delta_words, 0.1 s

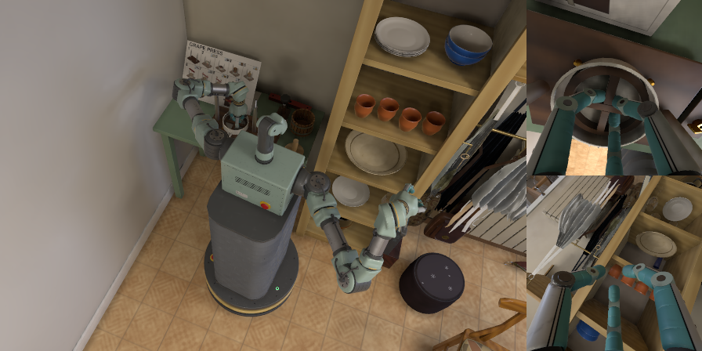R 591 1202 710, 59 56 59, -75 11 65, 30, tips 0 -23 147, 20 11 147, -20 11 147. L -35 1662 1420, -2 100 1, 91 1 42, 16, tips 0 4 146, 19 -11 146, -20 -11 146. Base. Camera 1713, 5 84 55, 100 -6 0

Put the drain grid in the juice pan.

R right 0 open 1t500500500i500501500m500501500 L right 0 open 7t500505499i503498499m497498499 B500500500
